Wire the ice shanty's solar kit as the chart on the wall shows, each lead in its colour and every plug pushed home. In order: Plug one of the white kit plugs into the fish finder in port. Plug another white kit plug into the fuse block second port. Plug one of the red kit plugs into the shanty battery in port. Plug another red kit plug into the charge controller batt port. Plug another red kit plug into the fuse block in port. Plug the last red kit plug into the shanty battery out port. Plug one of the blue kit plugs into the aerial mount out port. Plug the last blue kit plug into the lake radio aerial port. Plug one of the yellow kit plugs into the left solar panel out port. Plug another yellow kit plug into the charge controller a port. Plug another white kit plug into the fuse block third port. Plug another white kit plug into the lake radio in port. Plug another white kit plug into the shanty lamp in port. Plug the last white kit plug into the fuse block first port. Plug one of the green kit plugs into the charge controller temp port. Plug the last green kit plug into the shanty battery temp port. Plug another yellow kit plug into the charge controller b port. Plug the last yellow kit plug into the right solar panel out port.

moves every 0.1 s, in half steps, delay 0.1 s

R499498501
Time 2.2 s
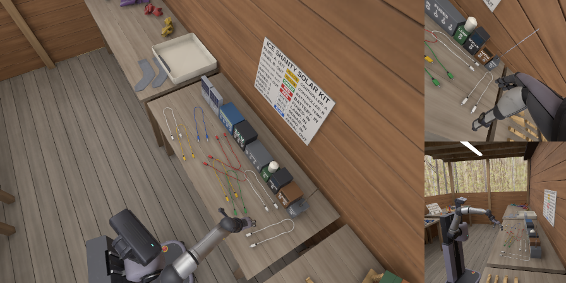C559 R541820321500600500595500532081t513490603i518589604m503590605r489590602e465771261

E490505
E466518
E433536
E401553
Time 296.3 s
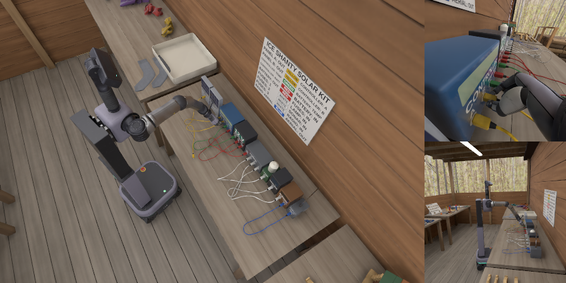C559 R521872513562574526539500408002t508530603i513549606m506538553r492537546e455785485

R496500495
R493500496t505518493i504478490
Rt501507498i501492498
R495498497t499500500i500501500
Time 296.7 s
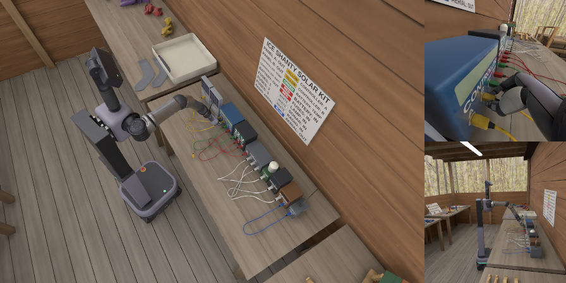C559 R520872512562574526539500408002t510529603i514549606m506538553r492537546e455784485

Rt498498500i499502500
Rt499498499i500503499
Rt499497499i499504499
Rt502494500i500506499m500499504r500499504
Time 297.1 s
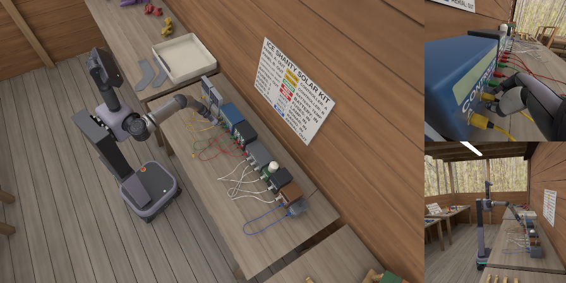C559 R520872512562574526539500408007t509526603i513552605m506538553r492537546e455783485

Rt503495501m500498506
Rt503498501i500502500m500499504r500497506
Rt502500501m500498504r500498505
Rm500499503r500499504
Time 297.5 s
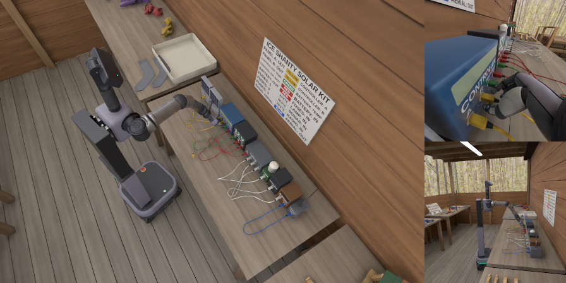C559 R520872512562574526539500408013t511521604i513557605m506537558r492535551e455783485

Rr500500503
R496494500t501499500i500501500m500500502
R484472491m500501501e494462503
R467450482501506498500m500501501e488434505
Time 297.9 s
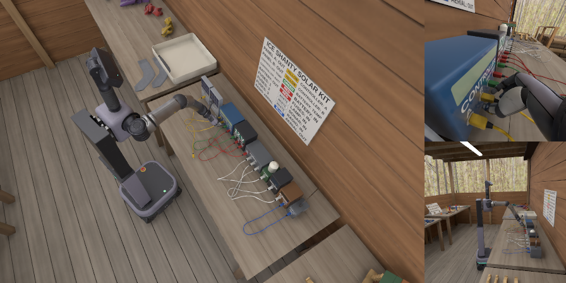C559 R519871511562574527539500408013t513521604i513558605m506536561r492534555e455782485

R440442460501526498500t500499500i500501500e486426504
R415448440501552498500m500501501e487438502
R398468424500576500500e494464499
R393484416500594500500e498488499
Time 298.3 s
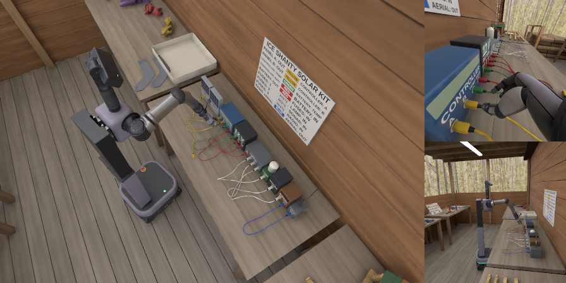C559 R511864505566573517524501403015t513520604i513559605m506537562r492534555e453773486

R394494415498602499500
R396498416498606499500
R399500417498608499500
R401502418497608501500
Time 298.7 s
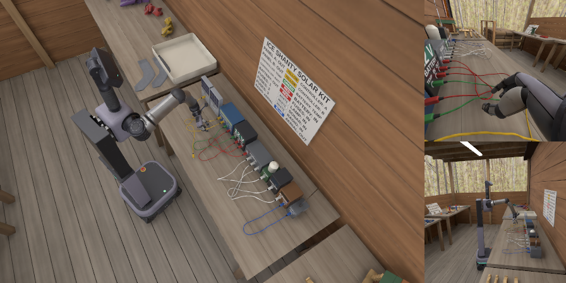C559 R492863488565572476463501407015t513520604i513559605m506537562r492534555e455772484

R402504417499608502500
R402508412497606501500
R403516410497602501500
R409528409497592501500
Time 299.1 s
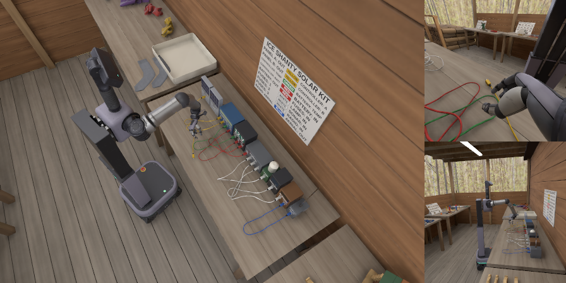C559 R477864474541572444419501442015t513520604i513559605m506537562r492534555e461773476

R432540415500570500500
R461546426500546500500
R484536450500526500500
R494522474
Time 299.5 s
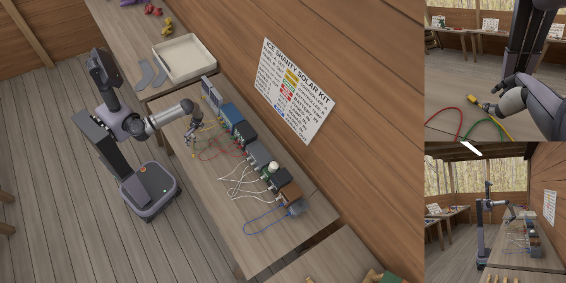C559 R468870461521572434405501470015t513520604i513559605m506537562r492534555e467776468

hold
hold
hold
R498498499
hold
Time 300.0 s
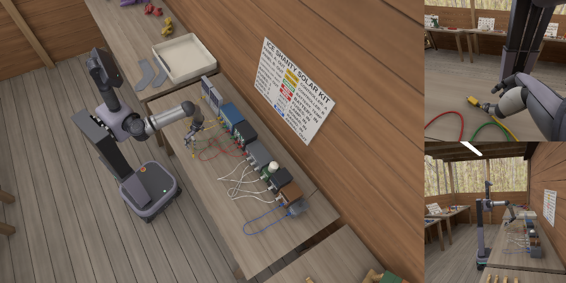C559 R468872460520572434404501472015t513520604i513559605m506537562r492534555e468777467

hold
R504510484500508500500
R512522470499516502500e517528468
R517534457499524502500e522538455
R519540453497528501500e522544455
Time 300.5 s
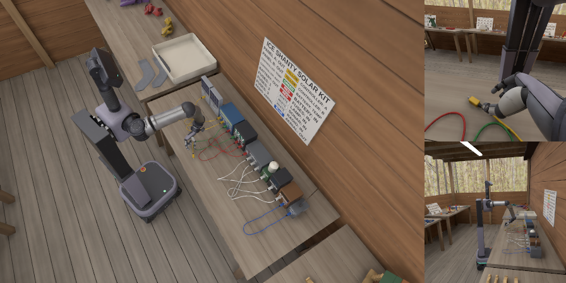C559 R469874457516572433403500477015t513520604i513559605m506537562r492534555e470780463

R515542460498522499500
R509538471t500504500i500497500
R502526483501506498500i500496500
Rt500504500
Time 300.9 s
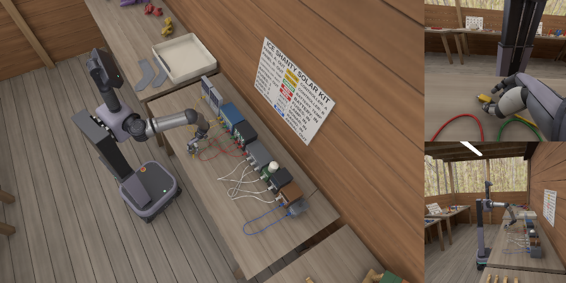C559 R471880451508571431401500488013t513522604i513557605m506537562r492534555e471786459

Rt500504500i500496500
Ri500496500
Rt500504500i500496500
Rt499504500i500496500
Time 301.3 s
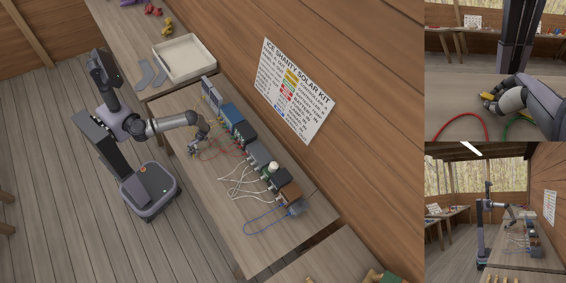C559 R471882450508572431401500489007t513525604i513553605m506537562r492534555e471787459

Rt499504500i500496500
Rt500504499i501496499
Rt501515495i503486495m500500498r500500498
Rt502524489i504478489m500500497
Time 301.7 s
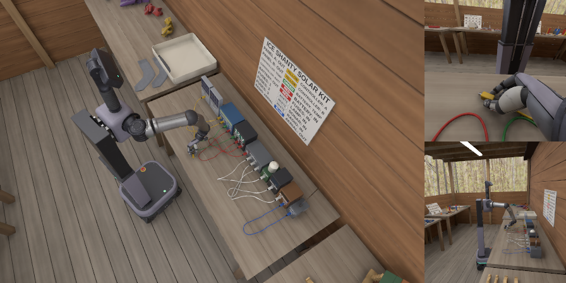C559 R471882450508572431401500489004t513527605i513551605m506537562r492534555e471786459

Rt501515494i502485494r500500497
R497494501t500510496i500489496m500500497
R499470502i501489496r500500498
R499444506500494500500m500500497r500500498
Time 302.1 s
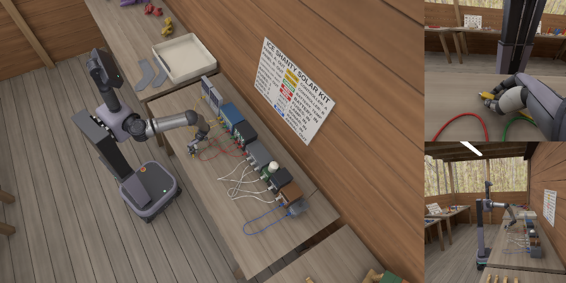C559 R471881450508572431401500488003t513528604i513550605m506537558r492534552e471786459

R500422530500474500500r500500498
R498414558500448500500t502513496i502488496m500500497r500500498
R499428589500424500500t502515495i502485494r500500498
R501448606498410499500t502518493i502483492m500500498r500500498
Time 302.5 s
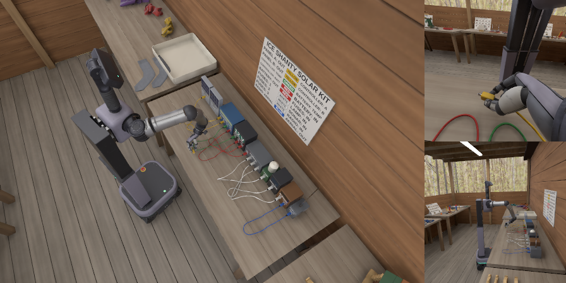C559 R472869458523572435406500466003t513529604i514550605m506537555r492534550e469775464

R505470612498404499500t502520492i503480491m500500498r500501498
R505482612498402499500t501513495i502488495
R505490608500400500500t502511497i502490497m500501498
R504494605500400500500i501490496r500501499
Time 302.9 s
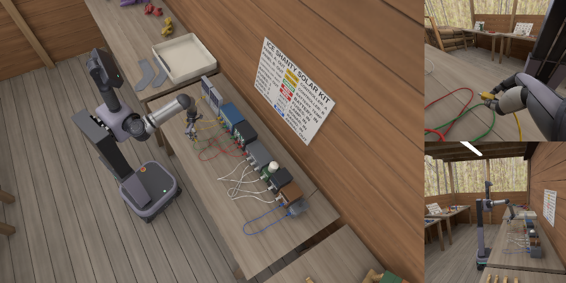C559 R474865476554572456436500423003t513529604i513550605m506537553r492535548e459772479

R502496604500398500500
R505496603500398500500
R507496604500398500500t501512496i502488496r500501500
R509496608500400500500t501515494i502485494e439482544
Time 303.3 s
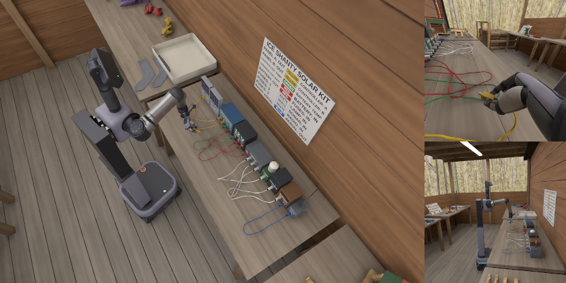C559 R476864491568572486480500402003t514528604i513550605m506538552r492536547e451770486

R511496613500402500500t502518493i503483493
R513496614500408500500t502520492i504480491
R510498606500422500500t503522490i505478489
R510498590500440500500t503524489i505475488e485502510
